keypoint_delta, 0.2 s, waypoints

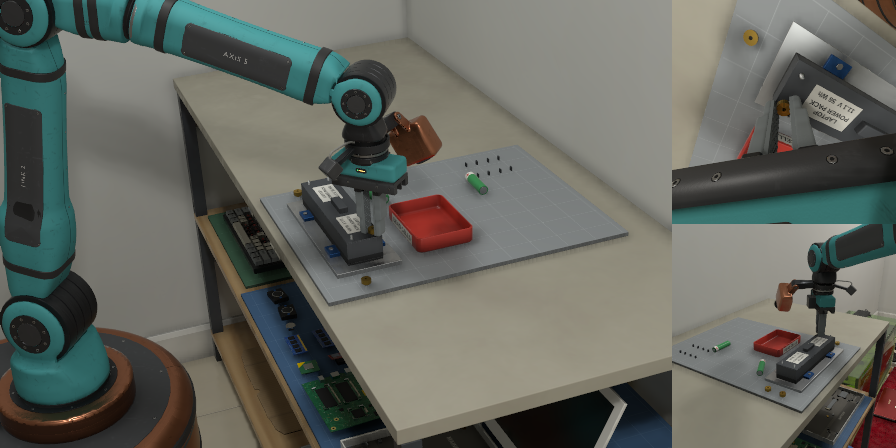R 1 825 1573, 0 100 0, -87 0 50, 14. Camera 898, -3 46 89, 100 7 0

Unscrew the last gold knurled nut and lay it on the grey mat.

R500499500489501519508501481
